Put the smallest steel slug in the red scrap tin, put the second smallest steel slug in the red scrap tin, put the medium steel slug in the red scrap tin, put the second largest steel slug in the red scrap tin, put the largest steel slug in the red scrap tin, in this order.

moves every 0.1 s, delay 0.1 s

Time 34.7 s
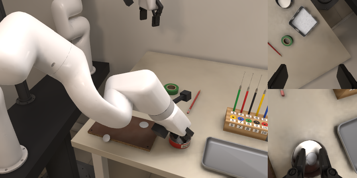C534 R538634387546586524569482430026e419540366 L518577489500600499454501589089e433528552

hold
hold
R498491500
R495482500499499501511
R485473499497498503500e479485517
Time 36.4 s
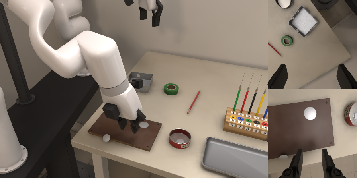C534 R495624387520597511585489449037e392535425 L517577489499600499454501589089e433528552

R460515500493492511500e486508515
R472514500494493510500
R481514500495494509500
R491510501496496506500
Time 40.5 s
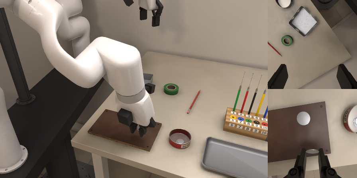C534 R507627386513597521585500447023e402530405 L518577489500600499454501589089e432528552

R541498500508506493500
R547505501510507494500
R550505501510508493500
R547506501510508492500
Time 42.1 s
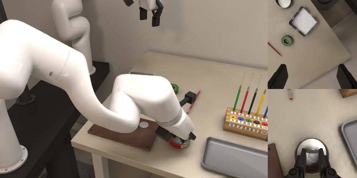C534 R537634386535586538574500433024e419543360 L518577489500600499454501589089e433528552

hold
hold
hold
hold
R499492501500499500500
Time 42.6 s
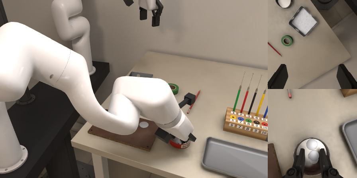C534 R537635387535585538574500433029e420544359 L518577489500600499454501589089e433528552

R496483502500498500510
R489473507499495500500
R478470512499493501500
R465473521499490501500e470479520
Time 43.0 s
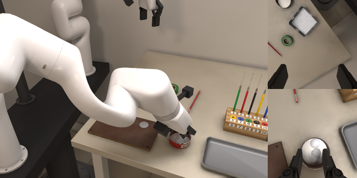C534 R535628388534586539577499436039e416542360 L518577489499600499454501589089e433528552

R455480526499489501500e465478525
R451495530499488502500e467483522
R455507527500488502500e474490512
R464517520500488502500
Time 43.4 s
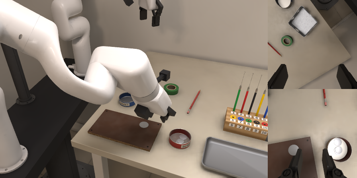C534 R518621398527587541585499447039e404534369 L518577489499600499454501589089e433528552

R475521514500489501500
R486521509500490501500
R493517504500492501500
R498510501
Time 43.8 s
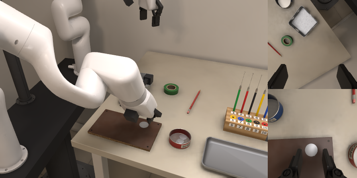C534 R509629403520587545591500459039e401533368 L517577489500600499454501589089e433528552

hold
R500501500500499500500
hold
hold
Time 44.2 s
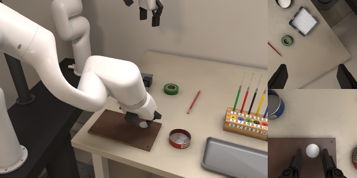C534 R509631403518587545593500462039e402534367 L518577489500600499454501589089e432528552

hold
R500504500500500500482
R500508500
R500510500
R500507500
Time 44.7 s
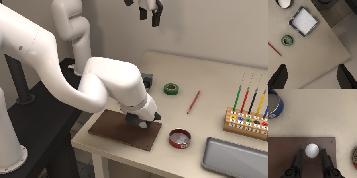C534 R509632403518587545593500462026e403535366 L518577489500600499454501589089e433528552

R500505500
R500504501
R502503505
R503501509
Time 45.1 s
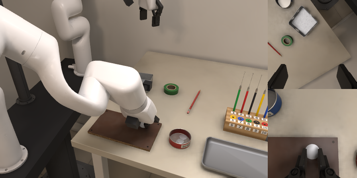C534 R509635403518587545593500462021e404535365 L518577489500600499454501589089e432528552

R505501514
R506501515
R506501515
R505501514
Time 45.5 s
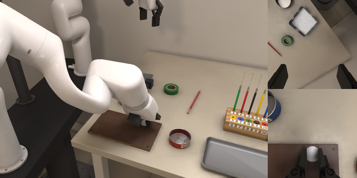C534 R511635407518587545593500462021e407536366 L518577489500600499455501589089e433528552

R504501509
R503501506500501500518
R501501503
hold
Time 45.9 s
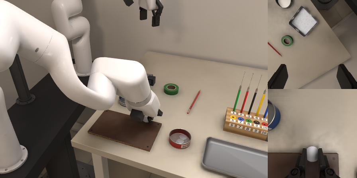C534 R513635411518587545593500462023e409536367 L518577489500600499454501589089e432528552

hold
R500500500
R503500506
R505500512
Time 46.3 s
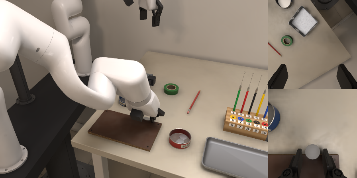C534 R513635411518587545592500462039e409536367 L518577489500600499454501589089e432528552

R505502512
R502504506
R501505500
R500504500
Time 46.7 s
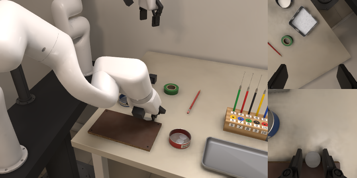C534 R514636415518587545592500462039e411536367 L518577489500600499454501589089e433528552

hold
R500501499
hold
R500500499500500500486
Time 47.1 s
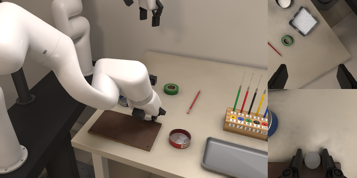C534 R514637415518587545592500462039e412537367 L518577489500600499454501589089e432528552

hold
hold
R499500500
R500498501
R500493502500500500493
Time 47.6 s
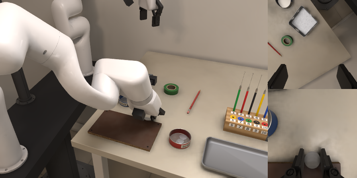C534 R514637415519587545592500462031e412537367 L518577489500600499454501589089e433528552

R501485502500500500504e493494509
R501476502
R501477501
R500486501
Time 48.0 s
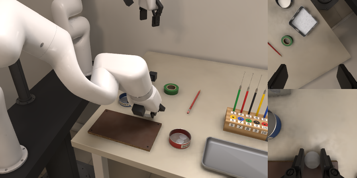C534 R514632415519587545592500462031e409535369 L518577489499600499455501589089e433528552

hold
hold
hold
hold
hold
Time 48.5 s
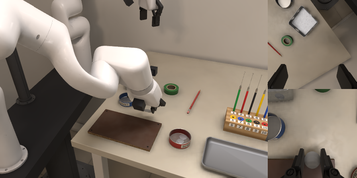C534 R514628415518587545592500462031e408534371 L518577489500600499454501589089e433528552

R504496496499503499500
R509491490498506498500
R517490482498509496500
R522493475498510496500
R528498468497511496500
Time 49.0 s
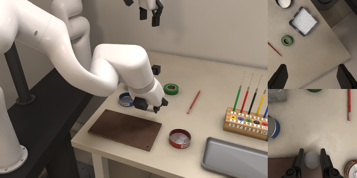C534 R517625412524588542590497456031e407533372 L517577489500600499454501589089e433528552

R533499464497512495500
R534502464497513494500
R532504465497513494500
R527506471497512495500
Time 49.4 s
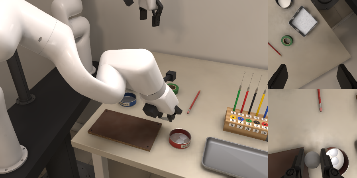C534 R529625399535587535581490443031e411535370 L518577489500600499454501589089e432528552

R522507477497511496500
R515508483497509496500
R510508489498506497500
R505505495
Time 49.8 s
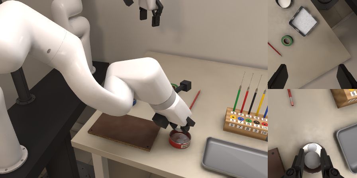C534 R538628390544586526572484432031e416538369 L518577489500600499454501589089e432528552

R502503498499502499500
hold
hold
hold
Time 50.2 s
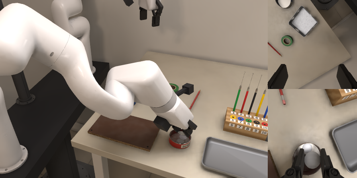C534 R540629388546585524569482430031e417538369 L518577489500600499454501589089e433528552

hold
R500505501
R500509502
R500512502
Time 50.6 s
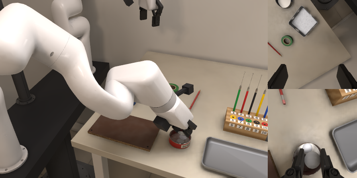C534 R540629388546585523569482430031e418538369 L518577489500600499454501589089e433528552

R500508501500500500510
R500504500500500500505
hold
R500501500
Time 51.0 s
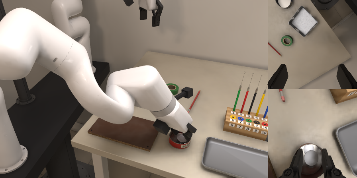C534 R540633389546586523569482430041e419539368 L518577489500600499454501589089e433528552

hold
hold
hold
R499490500e495496506
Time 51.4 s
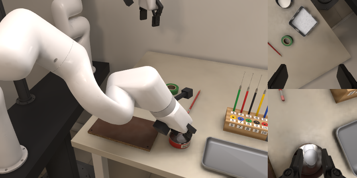C534 R540633389546586523569482430036e419539368 L518577489500600499454501589089e433528552

R496479500e488491509
R491465500e478486515
R483460501500500500540e471483522
R477458501500500500540e466481533
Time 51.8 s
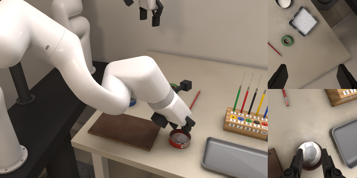C534 R537624388547585523569482430036e415536371 L518577489499600499455501589089e433528552

R473462502500499501540e467481553
R475475501500499502540e480488580
R480485503501499502528e491497584
R488491506501499501500e496502556
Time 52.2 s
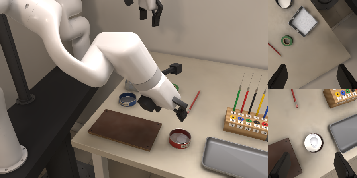C534 R528611388546586523569482430088e403529391 L517577489499600499454501589089e433528552

hold
R498497499500500500500
hold
hold
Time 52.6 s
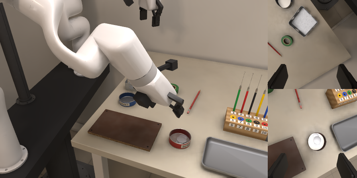C534 R526609389546586524569482430089e402530405 L518577489499600499455501589089e433528552

hold
hold
hold
hold
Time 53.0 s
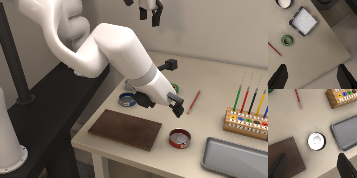C534 R526609389546586524569482430089e401530406 L518577489500600499454501589089e432528552

hold
hold
hold
hold
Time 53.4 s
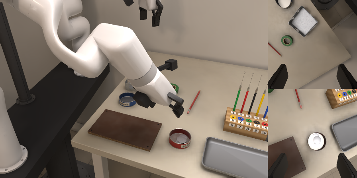C534 R526609389546586524569482430089e401530406 L518577489500600499454501589089e432528552

done
